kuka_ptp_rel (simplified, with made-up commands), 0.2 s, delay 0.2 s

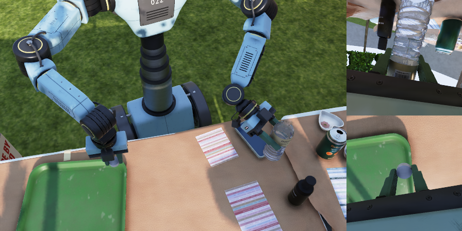R joints 95 44 -103 73 -83 83 -138, 547 -326 875, 0 0 -100, 24 97 0, 31. L joints 98 10 -133 70 -145 68 -60, 698 183 888, 84 42 -35, -45 89 0, 52. Torso joints 201. Camera 1025 -301 1698, -55 21 -81, 38 92 -3

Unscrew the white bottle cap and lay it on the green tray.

R: PTP_REL {A1 -3.65, A2 0.46, A3 -0.37, A4 -4.29, A5 -0.78, A6 -3.51, A7 -0.51}
R: GRIP(21.1)
L: PTP_REL {A1 -3.14, A2 -1.51, A3 -0.05, A4 -7.41, A5 0.77, A6 -2.95, A7 -1.85}
L: GRIP(48.5)
